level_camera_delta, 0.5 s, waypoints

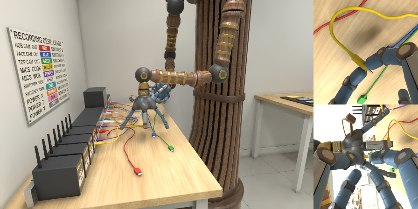R -24 247 1137, -43 16 -89, 69 69 -22, 29, tips 0 -24 179, 25 0 179, 0 25 179, -25 0 179. L -71 372 952, 0 100 -1, -4 1 100, 6, tips 0 13 162, 129 0 171, -1 -13 161, -116 0 177. Base. Camera 436, -1 25 97, 100 3 0

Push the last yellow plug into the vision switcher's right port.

R500500500500500500501t500500500i500500500m500501500r500500500 L499488494498542500494t500495496i500500500m500509494r500500500 B500500500
